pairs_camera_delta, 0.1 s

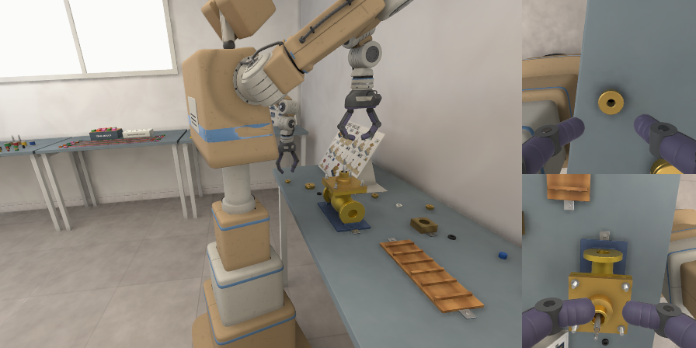R 293 -102 797, 5 94 34, -99 9 -11, 18, tips 0 -18 131, 0 17 131. L 133 -19 1320, 4 94 34, 95 -15 28, 38, tips 0 28 146, 0 -27 146. Base. Camera 504, -5 -94 -34

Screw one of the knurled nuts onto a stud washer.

R: position x=+0 y=+0 z=+0 thumb thumb_x=+0 thumb_y=-1 thumb_z=+0 index index_x=+0 index_y=+0 index_z=+0 | L: position x=+0 y=+9 z=+3 grip=+1 index index_x=+0 index_y=-1 index_z=+0 | base forward=+0 left=+0 turn_left=+0.0
